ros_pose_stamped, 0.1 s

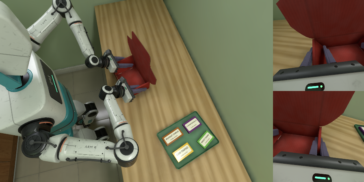R 545 -116 892, 81 0 -58, 0 -100 0, 9. L 551 90 903, 82 0 -57, 0 -100 0, 42. Base. Camera 353 -449 1685, 17 39 -91, 89 -46 -3
right_pose: {position: {x: 0.5450, y: -0.1159, z: 0.8925}, orientation: {x: 0.889, y: -0.002, z: 0.458, w: 0.000}}
right_gripper: {position: 0.0089}
left_pose: {position: {x: 0.5505, y: 0.0895, z: 0.9028}, orientation: {x: -0.887, y: 0.000, z: -0.461, w: 0.001}}
left_gripper: {position: 0.0423}
base: {forward: 0.0000, left: 0.0000, turn_left: 0.000}

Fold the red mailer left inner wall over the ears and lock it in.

right_pose: {position: {x: 0.5453, y: -0.1162, z: 0.8923}, orientation: {x: 0.888, y: -0.001, z: 0.460, w: 0.000}}
right_gripper: {position: 0.0000}
left_pose: {position: {x: 0.5515, y: 0.0936, z: 0.8948}, orientation: {x: -0.887, y: 0.000, z: -0.462, w: -0.001}}
left_gripper: {position: 0.0421}
